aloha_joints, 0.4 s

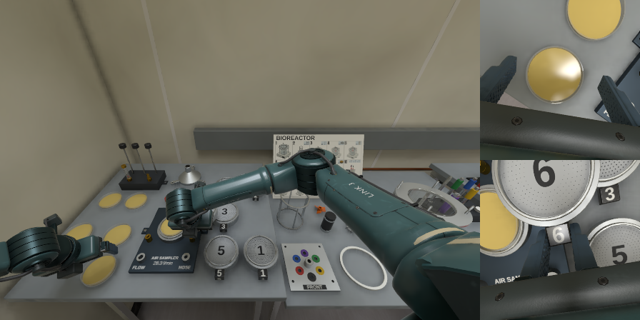R joints 78 14 -100 93 -125 82 105, 487 -23 74, 36 -12 -92, -33 -94 -1, 25. L joints 90 55 -119 108 -126 53 75, 497 274 63, 42 4 -91, 10 -100 1, 100. Torso joints 485. Base. Camera 113 -30 571, 78 -28 -56, -34 -94 0
[1.575, 0.960, -2.070, 1.884, -2.202, 0.930, 1.312, 0.91, 1.364, 0.244, -1.748, 1.623, -2.178, 1.438, 1.829, 0.23, 0.485, 0.000, 0.000, 0.000]

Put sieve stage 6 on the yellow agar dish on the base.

[1.575, 0.959, -2.070, 1.884, -2.202, 0.931, 1.314, 0.91, 1.359, 0.192, -1.743, 1.585, -2.180, 1.450, 1.839, 0.14, 0.485, 0.000, 0.000, 0.000]
